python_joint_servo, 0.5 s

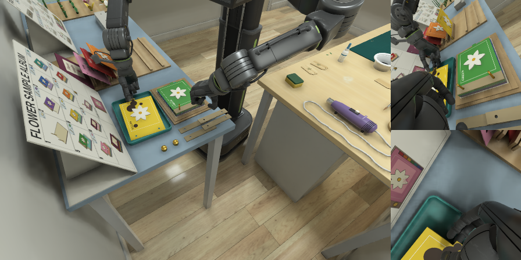R joints 78 3 -103 53 -88 58 -16, 611 70 840, 32 71 -63, -25 -57 -78, 17, tips 13 24 105, 20 54 105, 5 55 105, -8 35 54, -18 33 50. L joints 74 70 -88 90 120 -60 -71, 485 323 902, 0 0 -100, -22 97 0, 17, tips 14 -19 91, 14 -60 92, 5 -37 62, -9 -33 56, -18 -33 50. Torso joints 725. Base. Camera 845 656 1368, -45 -46 -77, -72 69 1
right.servo_j([1.369, 0.047, -1.795, 0.925, -1.530, 1.019, -0.281])
right.gripper.move(0.017)
right.move_thumb(0.013, 0.024, 0.105)
right.move_index(0.020, 0.054, 0.105)
right.move_middle(0.005, 0.055, 0.105)
right.move_ring(-0.008, 0.035, 0.054)
right.move_little(-0.018, 0.033, 0.050)
left.servo_j([1.289, 1.226, -1.536, 1.570, 2.097, -1.040, -1.234])
left.gripper.move(0.017)
left.move_thumb(0.014, -0.019, 0.091)
left.move_index(0.014, -0.060, 0.092)
left.move_middle(0.005, -0.037, 0.062)
left.move_ring(-0.009, -0.033, 0.056)
left.move_little(-0.018, -0.033, 0.050)
torso.move(0.725)
base.move(0.000, 0.000, 0.000)

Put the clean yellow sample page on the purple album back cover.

right.servo_j([1.483, 0.359, -1.778, 1.327, -1.491, 0.965, -0.242])
right.move_thumb(0.013, 0.025, 0.105)
right.move_ring(-0.008, 0.034, 0.055)
left.servo_j([1.291, 1.227, -1.536, 1.572, 2.096, -1.040, -1.232])
left.gripper.move(0.018)
left.move_thumb(0.013, -0.018, 0.091)
left.move_index(0.014, -0.061, 0.092)
left.move_middle(0.006, -0.037, 0.062)
